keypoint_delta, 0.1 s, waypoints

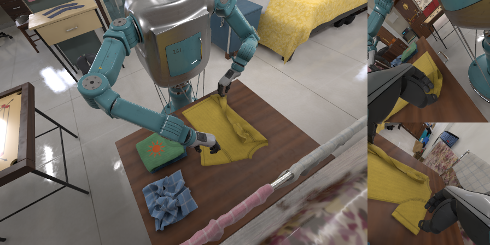R 13 627 310, 0 100 0, 100 0 2, 32, tips 15 24 124, 21 70 126, 4 70 126. L 140 680 672, 0 100 0, 79 0 61, 15, tips 15 -32 124, 21 -62 125, 4 -62 125. Base. Camera 1430, -10 81 58, 99 12 0

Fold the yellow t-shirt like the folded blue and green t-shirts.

R500500500505500500496500500t500500500i500500500m500499500 L498498497507500506490500494t500506500i500496500m500495500 B501500500
